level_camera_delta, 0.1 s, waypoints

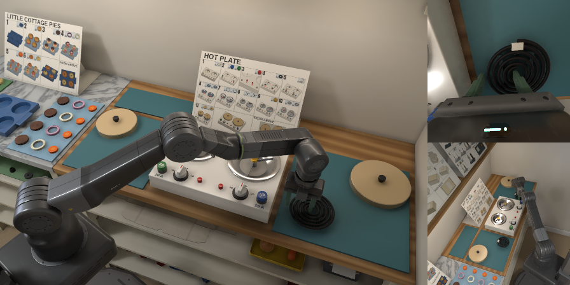R 266 976 693, 0 100 0, 94 0 -35, 63. Base. Camera 1019, -1 71 71, 100 1 0

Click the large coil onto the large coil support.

R500470500500500500490 B500500500
